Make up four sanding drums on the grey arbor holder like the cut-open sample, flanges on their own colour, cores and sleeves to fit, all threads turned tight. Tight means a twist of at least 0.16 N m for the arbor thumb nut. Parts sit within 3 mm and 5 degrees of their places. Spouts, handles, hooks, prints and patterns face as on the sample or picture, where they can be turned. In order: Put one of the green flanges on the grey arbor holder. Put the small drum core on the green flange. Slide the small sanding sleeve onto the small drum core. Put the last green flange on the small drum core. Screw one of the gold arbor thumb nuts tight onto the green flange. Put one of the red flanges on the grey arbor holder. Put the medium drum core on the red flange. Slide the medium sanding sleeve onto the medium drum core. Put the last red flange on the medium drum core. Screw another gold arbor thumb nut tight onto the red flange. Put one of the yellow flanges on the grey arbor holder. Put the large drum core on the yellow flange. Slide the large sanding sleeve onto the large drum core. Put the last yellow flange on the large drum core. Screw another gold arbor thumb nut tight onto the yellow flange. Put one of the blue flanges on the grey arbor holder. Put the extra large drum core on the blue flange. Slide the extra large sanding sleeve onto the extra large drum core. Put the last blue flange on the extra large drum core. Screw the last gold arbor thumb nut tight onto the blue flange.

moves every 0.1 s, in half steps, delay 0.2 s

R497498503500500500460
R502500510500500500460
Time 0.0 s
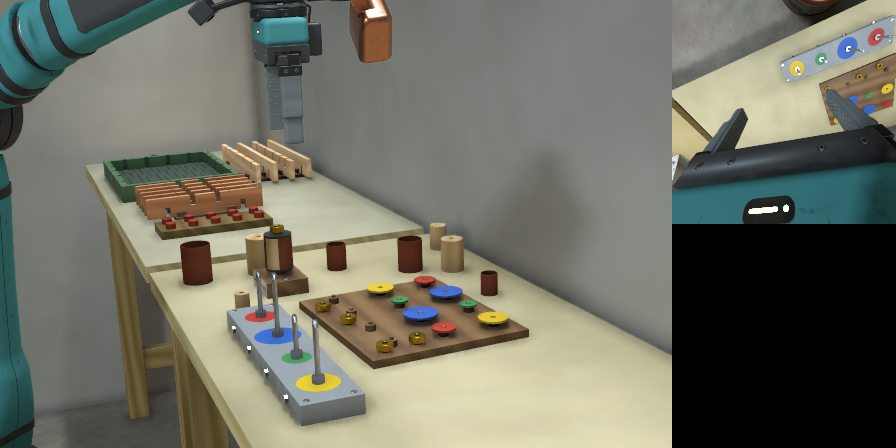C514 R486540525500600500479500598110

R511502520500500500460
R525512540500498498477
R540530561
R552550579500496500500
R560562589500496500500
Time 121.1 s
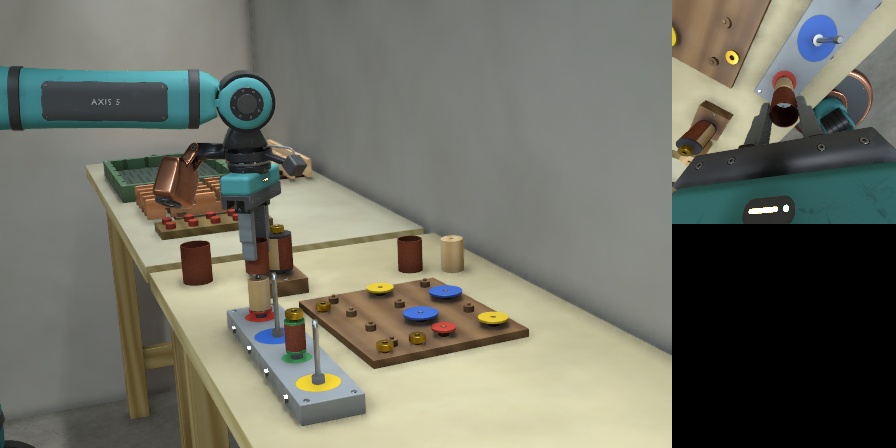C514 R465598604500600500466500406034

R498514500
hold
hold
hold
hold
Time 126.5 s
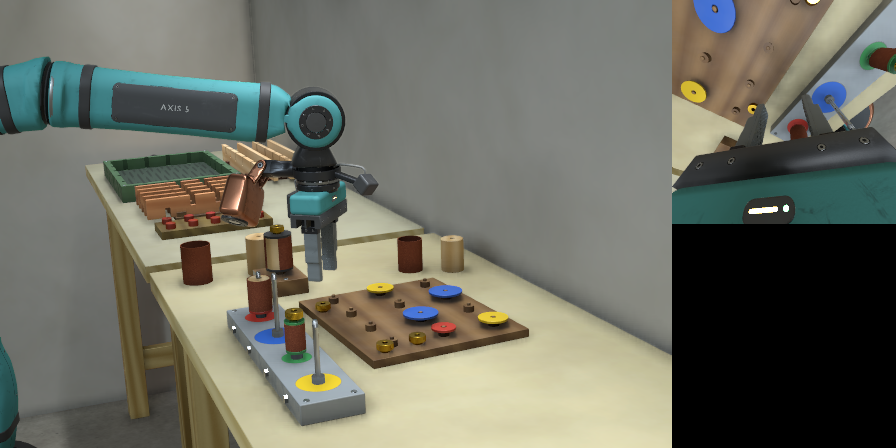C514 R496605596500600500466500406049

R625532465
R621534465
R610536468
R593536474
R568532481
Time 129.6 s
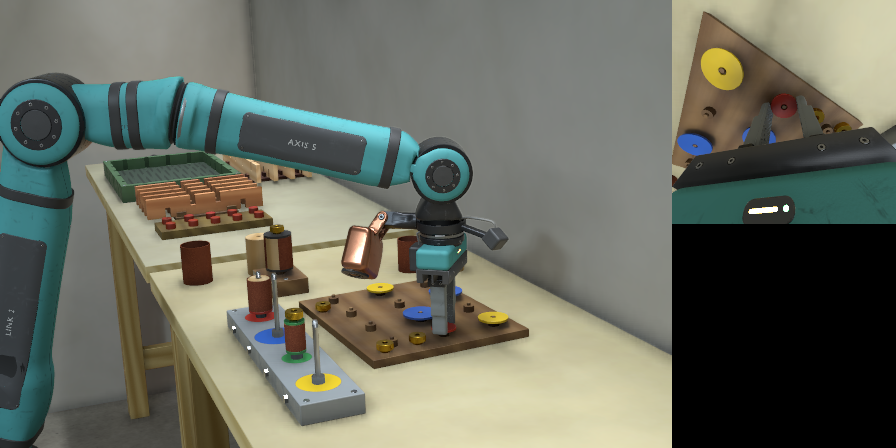C514 R534622585500600500466500406035

R409444526500520498500
R390448530500522500500
R380454532500522500500
R377458535500522502500
R375460535500522502500
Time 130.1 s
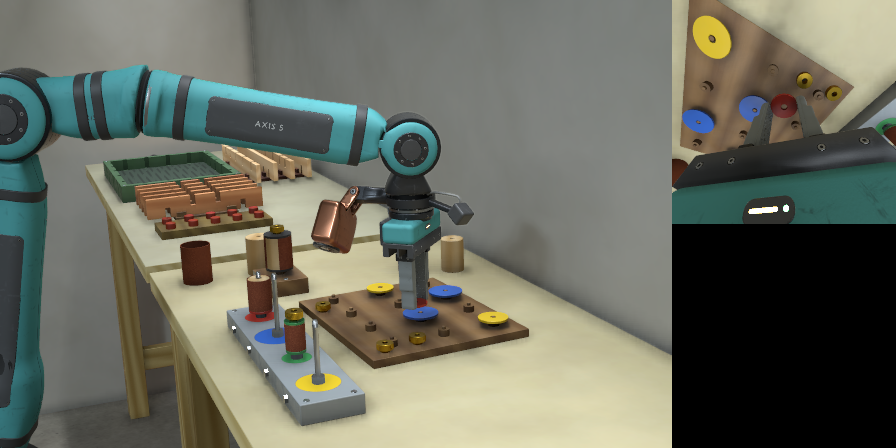C514 R519612589500600500454500411035

R374462533500524502500
R374464533500524500500
R374466533502524500500
R372468534502522500500
R374472533500522502500
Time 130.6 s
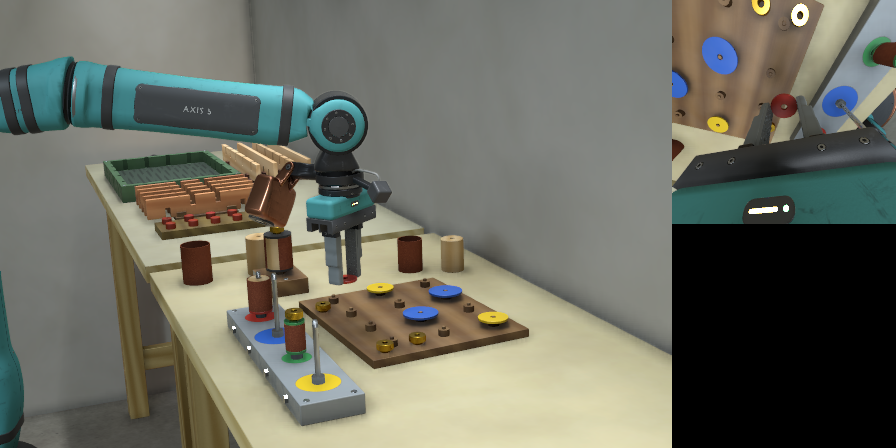C514 R494604596500600499440500420035

R386478531500520502500
R402486527500518502500
R427498520500514500500
R450506513500510500500
R473508506
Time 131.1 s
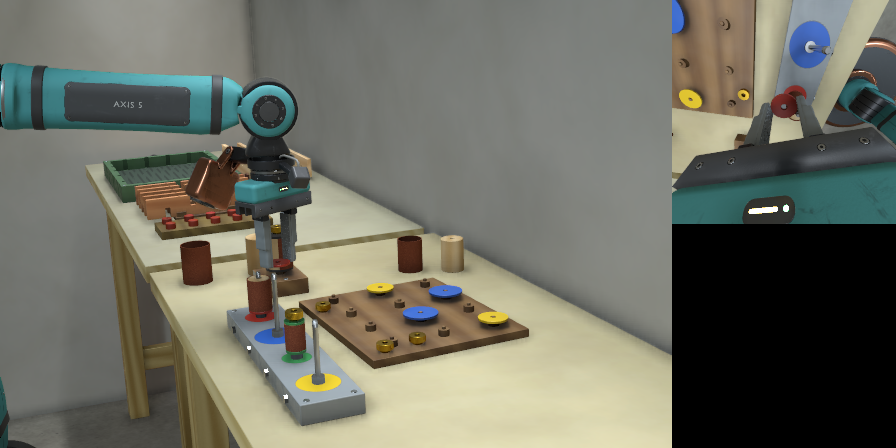C514 R470600602500600500429500430035

hold
R494500501502502500500
hold
hold
R498498498500500500500
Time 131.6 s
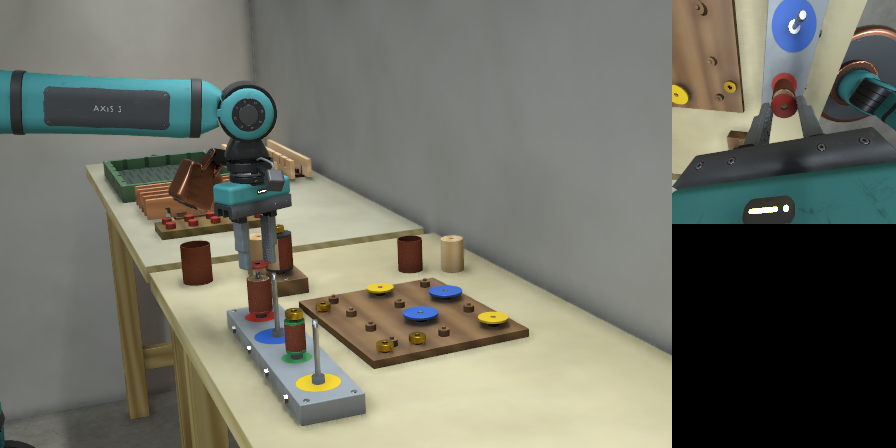C514 R466601604500600500426500433035

R500500498
R500506500
R500512500
R498516500
R498518500
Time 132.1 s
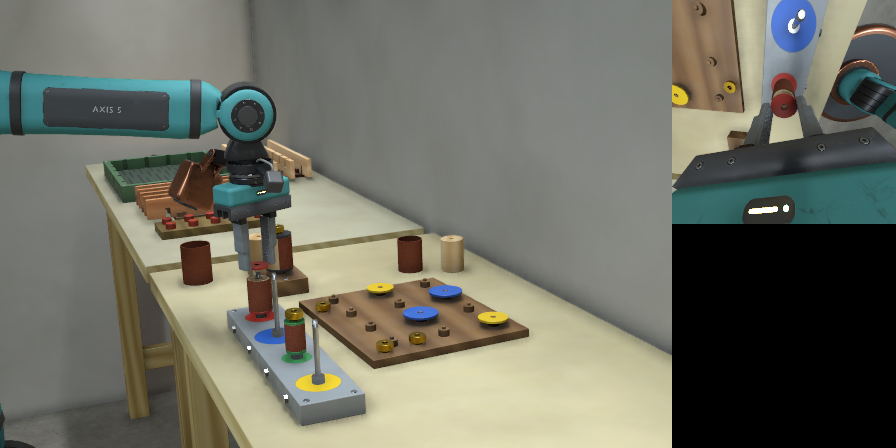C514 R466602604500600500426500433035

R498518500
R498516500
R498510498
hold
hold
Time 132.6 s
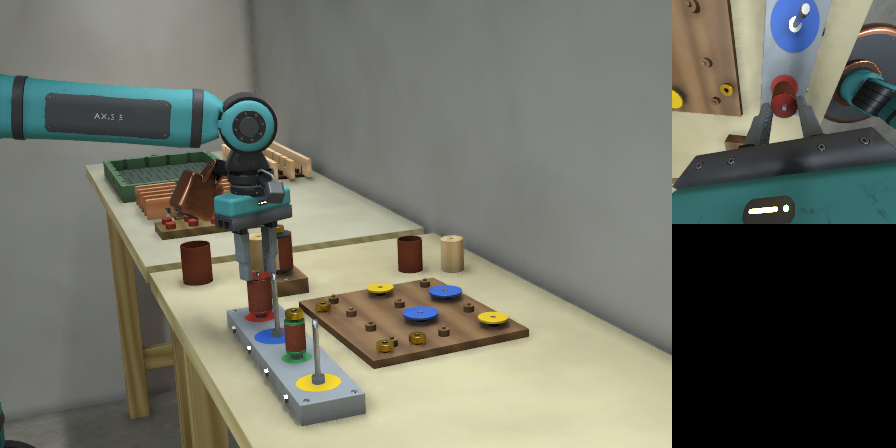C514 R466606604500600500426500433035

hold
R498500500500500500515
hold
hold
hold
hold
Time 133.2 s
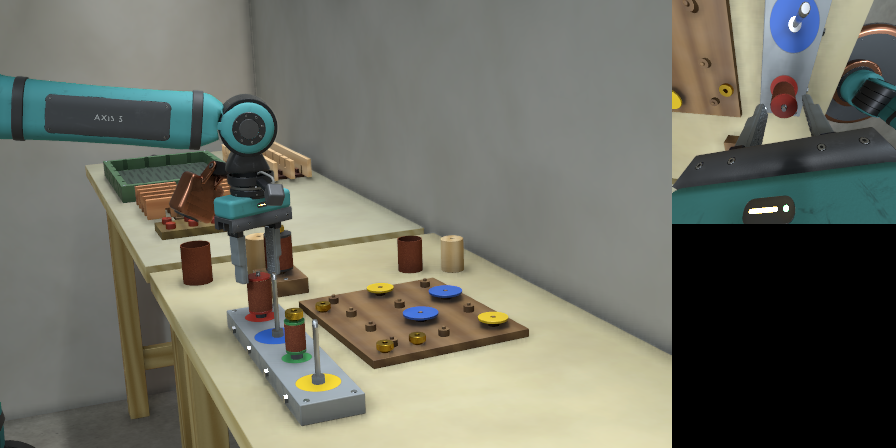C514 R466606604500600500426500433050

hold
R500482500500502500500
R502464502500504500487
R512444508500506500500
R526436517500508500500
R552462532500510500500
R573502544500512500500
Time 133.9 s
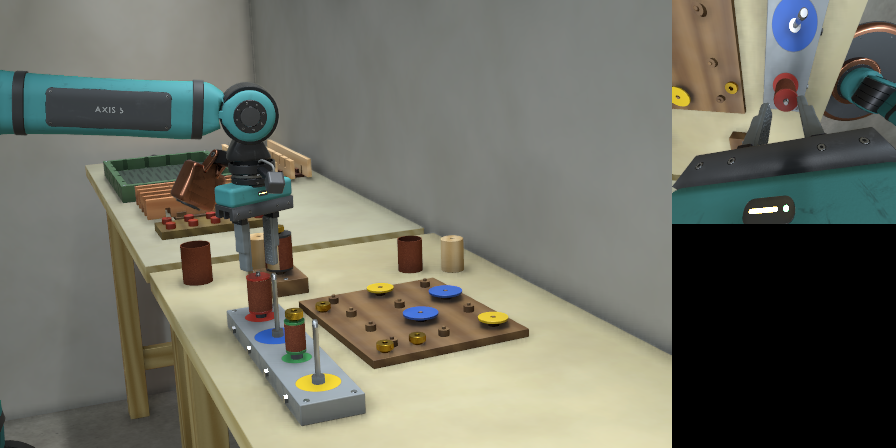C514 R467599605500600500424500435037

R585546553500514500500
R586576555500514500500
R574588547500514498500
R559588536500512498500
R538572523502510498500
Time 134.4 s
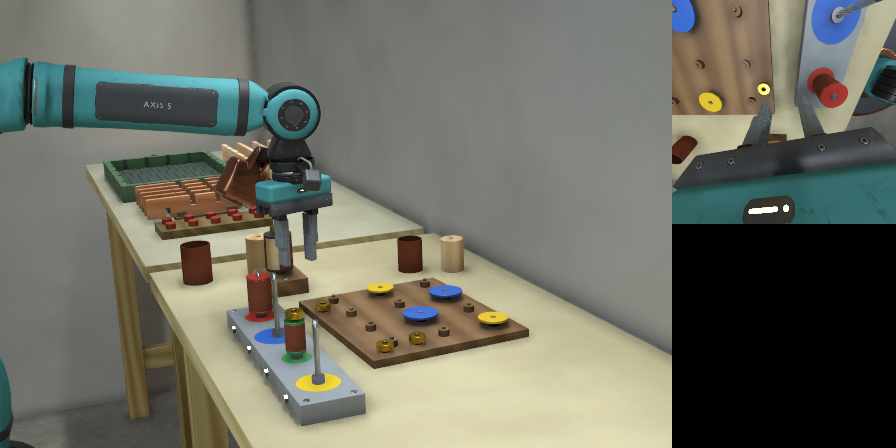C514 R484607615500600500418499443037

R519554512
R507530505502504500500
hold
hold
R498500500
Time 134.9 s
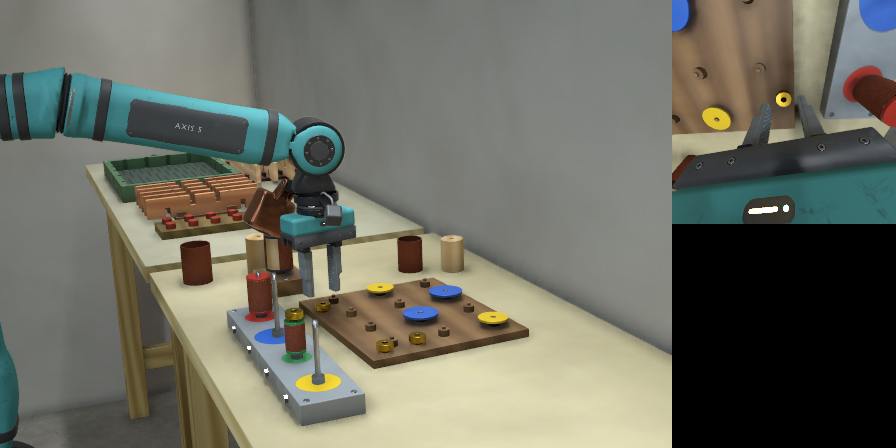C514 R489618618500600500415500447037

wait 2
R498512498
R498524498
R500532498
R500530498
R498520498
